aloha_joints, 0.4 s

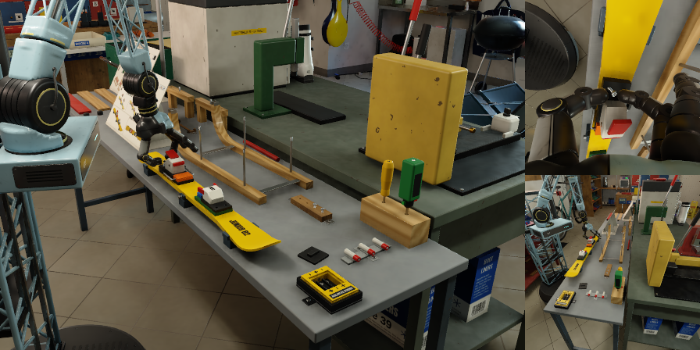R joints -55 27 -7 145 8 -3 8, 353 310 80, 18 11 -98, 81 55 21, 14, tips 0 -19 157, 30 107 170, 0 18 160, -30 109 170. Torso joints 555. Base. Camera 432 -1310 722, 14 91 -40, 99 -16 0
[-0.961, 0.469, -0.119, 2.533, 0.132, -0.058, 0.131, 0.09, 0.000, -0.019, 0.157, 0.030, 0.107, 0.170, 0.000, 0.018, 0.160, -0.030, 0.109, 0.170, 0.555, 0.000, 0.000, 0.000]

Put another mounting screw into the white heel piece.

[-0.928, 0.466, -0.098, 2.504, 0.124, 0.027, 0.124, 0.10, 0.000, -0.020, 0.158, 0.030, 0.124, 0.158, 0.000, 0.018, 0.160, -0.030, 0.123, 0.158, 0.555, 0.000, 0.000, 0.000]
